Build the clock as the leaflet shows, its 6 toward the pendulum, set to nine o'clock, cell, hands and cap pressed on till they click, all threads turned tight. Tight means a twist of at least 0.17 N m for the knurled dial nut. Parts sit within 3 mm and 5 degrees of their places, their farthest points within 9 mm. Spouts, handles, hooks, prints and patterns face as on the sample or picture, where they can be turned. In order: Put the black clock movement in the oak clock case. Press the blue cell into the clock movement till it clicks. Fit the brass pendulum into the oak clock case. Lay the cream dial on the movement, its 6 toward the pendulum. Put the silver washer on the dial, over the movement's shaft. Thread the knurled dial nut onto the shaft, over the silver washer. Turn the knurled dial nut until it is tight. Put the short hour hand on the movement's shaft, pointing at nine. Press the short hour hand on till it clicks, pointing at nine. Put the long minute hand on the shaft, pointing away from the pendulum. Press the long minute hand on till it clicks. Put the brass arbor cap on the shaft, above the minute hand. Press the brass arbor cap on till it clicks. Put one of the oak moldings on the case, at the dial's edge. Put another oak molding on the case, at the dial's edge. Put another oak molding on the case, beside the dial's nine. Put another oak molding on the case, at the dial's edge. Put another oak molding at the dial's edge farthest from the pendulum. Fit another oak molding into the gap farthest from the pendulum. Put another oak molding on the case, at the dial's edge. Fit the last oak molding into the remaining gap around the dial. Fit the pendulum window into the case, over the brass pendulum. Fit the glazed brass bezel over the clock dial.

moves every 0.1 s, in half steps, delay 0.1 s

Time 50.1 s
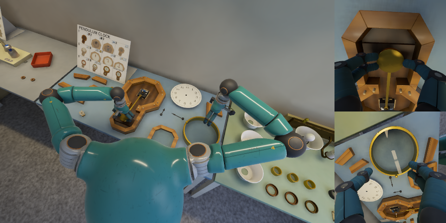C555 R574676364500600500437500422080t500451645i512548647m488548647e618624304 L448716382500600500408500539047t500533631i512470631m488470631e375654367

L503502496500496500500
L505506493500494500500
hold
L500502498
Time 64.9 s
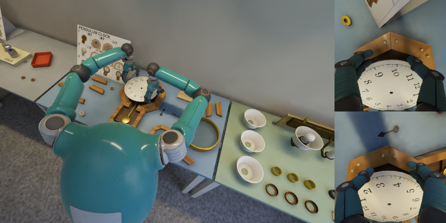C555 R493702416500600499437500422077t500454645i512545647m488552646e557655381 L451703457500600500579500561077t500547646i512455647m488451646e398649405

R502506514502496500500 L505508497500496500500
R506514521502490500500 L502516498500492500500
R508518522502490502500 L503520496498492498500
R507520517502492502500 L505522497498494498500
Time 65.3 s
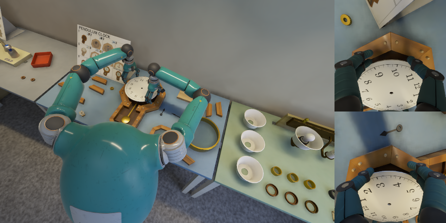C555 R494704418500600499440500420077t500454645i512545647m488552646e557655380 L451705457499600501577500564077t500547646i512455647m488451646e398650405

R502520513 L507522497
R497520506 L507522495
R495520503 L507522495
R497520504 L507522495
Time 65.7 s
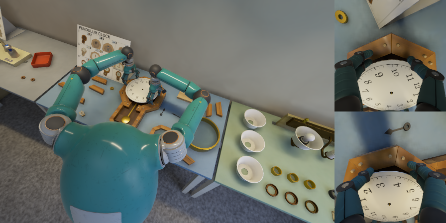C555 R495709420500600499443499418077t500454645i512545647m488552646e557659380 L450710457500600500575500566077t500547646i512455647m488451646e397653405

R497520504 L507522495
R495518503 L507520495
L505512495
hold
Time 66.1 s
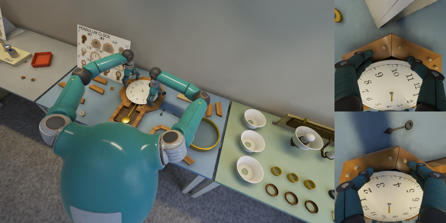C555 R495712420500600500443500418077t500454645i512545646m488552646e557660380 L450714458500600501575500566077t500547646i512454647m488451646e398654405

R497506504500500500500
hold
hold
R500504502t500501500i500501500 L504506499t500499500i500499501
R502504498t500498500i500502500 L500504500t500501499i500498500m500502500
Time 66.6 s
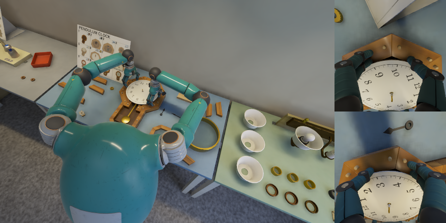C555 R495712420500600500443500418077t500454645i512545646m488552646e557660380 L450714457500600500575500566077t500547646i512455646m488451646e398654405

R505502497t500497500i500503500 L498502502t500502499i500497500m500501500
R507498497t500497500 L495500505t500502500
R507484497t500497500i500503500 L495486503i500497500
R507468497t500499500 L494470499
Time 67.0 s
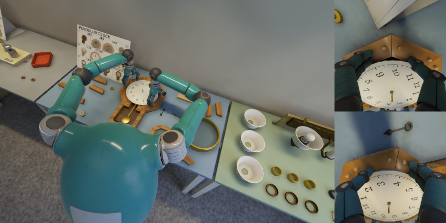C555 R496712419500600500443500418079t500452645i512547646m488549646e558660379 L450714458500600500575500566079t500549645i512453646m488451646e398654405

R519458485e520470489 L486464487
R538456468500502500500 L470470475500498500500t500495500i500505500m500505500
R563454450 L443486452t500490492i500512489m500513489
R582454435500504500500 L422504432t500488489i500512488m500513488
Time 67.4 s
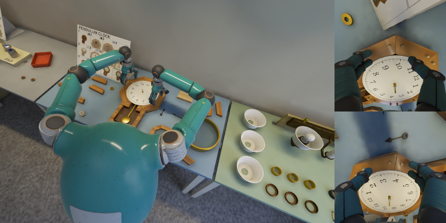C555 R502703414500600500443500418080t500451645i512548646m488548646e567653373 L445707454500600500575500566076t500547645i512454646m488454646e386651404

R589452430500504500500 L412510424t500491488i500512486m500512486
R590452428498504500500 L410510422498498500500t500489490i500510492m500509492
R590454428498504500500 L412512422i500504496m500504496
R592454429 L408512419498498500500i500503499m500503499
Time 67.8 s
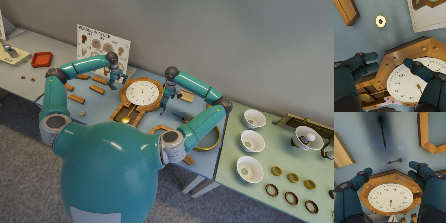C555 R522693399500600501440500420080t500451645i512548646m488548646e584645354 L426708437500600501574500567045t500532632i512470631m488470631e361651395

R592452429498502500500 L410510420t500497499i500502500m500502500
R589452430500504500500 L410510422t500500505i500505499m500505499
R585456433500504500500 L410512422t500507505i500502500m500501500
R575460440 L410512422498498500500t500499499
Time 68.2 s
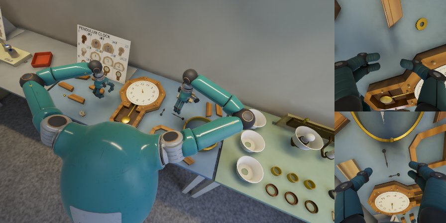C555 R541682383500600501438501421080t500451645i512548646m488548646e594632327 L406711420500600501574499568038t500529632i512474631m488474630e340647379

R556470455498502500500 L412510422i500499500
R537480472 L412510424
R518492487 L417510429
R507498497 L428508437
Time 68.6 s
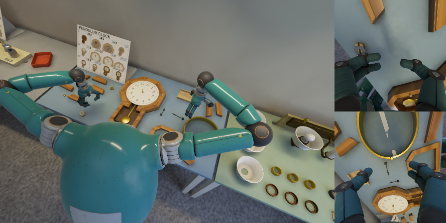C555 R551677375499600501438500422080t500451645i512548646m488548646e593625313 L390713404500600500573499568038t500528630i512473631m488473631e329640363

L445506452498498500500
L465504470
L482502487
hold
